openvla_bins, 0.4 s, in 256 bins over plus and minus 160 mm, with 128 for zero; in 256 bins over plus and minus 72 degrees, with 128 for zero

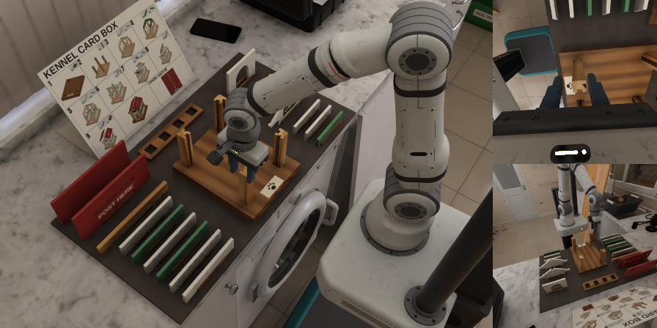R -9 20 1238, -1 58 81, -80 -49 34, 39. Base. Camera 1213, 0 -59 -81

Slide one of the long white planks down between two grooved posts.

103 197 124 128 128 128 89 128 128 128
